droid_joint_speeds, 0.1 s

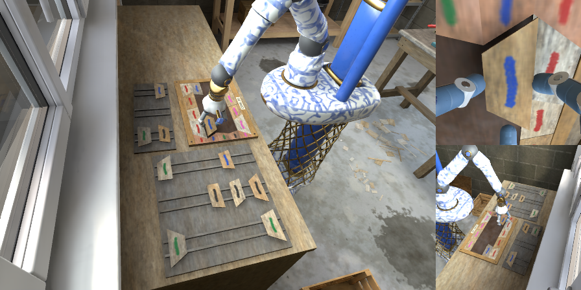R joints -28 41 -13 115 -4 26 51, 472 76 40, 5 -17 -98, 86 -49 13, 56, tips 0 -32 147, 29 17 147, -37 21 146. Torso joints 577. Base. Camera 703 814 781, -23 -61 -76, -96 25 10

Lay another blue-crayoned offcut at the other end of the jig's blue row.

[-0.14, 0.04, -0.09, 0.01, -0.05, 0.03, 0.08, 0.63, 0.000, 0.000, 0.000, 0.000, 0.000, 0.000, 0.000, 0.000, 0.000, 0.000, 0.000, 0.000, 0.00]
